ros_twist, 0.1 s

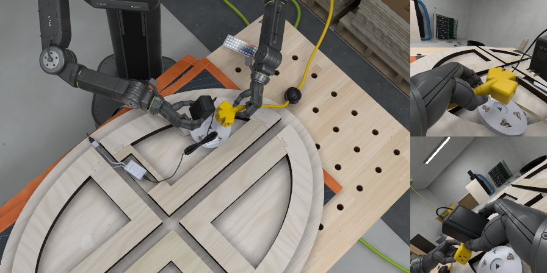R 512 290 208, -30 94 -14, 95 30 1, 50, tips 12 7 105, 20 70 105, 5 70 105, -9 36 47, -18 35 43. L 458 420 133, 38 -72 -57, -89 -45 -2, 14, tips 13 -25 103, 19 -54 104, 5 -51 104, -9 -36 47, -18 -35 42. Camera 1196 257 1643, -39 4 -92, -5 100 6

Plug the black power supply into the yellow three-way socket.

right_twist: {linear: {x: 0.000, y: 0.000, z: 0.000}, angular: {x: 0.00, y: 0.00, z: 0.00}}
right_gripper: {position: 0.035}
right_thumb: {thumb_x: 0.000, thumb_y: 0.000, thumb_z: 0.000}
right_index: {index_x: 0.000, index_y: 0.000, index_z: 0.000}
right_middle: {middle_x: 0.000, middle_y: 0.000, middle_z: 0.000}
right_ring: {ring_x: 0.000, ring_y: 0.000, ring_z: 0.000}
right_little: {little_x: 0.000, little_y: 0.000, little_z: 0.000}
left_twist: {linear: {x: 0.000, y: 0.000, z: 0.000}, angular: {x: 0.00, y: 0.00, z: 0.00}}
left_gripper: {position: 0.000}
left_thumb: {thumb_x: 0.000, thumb_y: 0.000, thumb_z: 0.000}
left_index: {index_x: 0.000, index_y: 0.000, index_z: 0.000}
left_middle: {middle_x: 0.000, middle_y: 0.000, middle_z: 0.000}
left_ring: {ring_x: 0.000, ring_y: 0.000, ring_z: 0.000}
left_little: {little_x: 0.000, little_y: 0.000, little_z: 0.000}
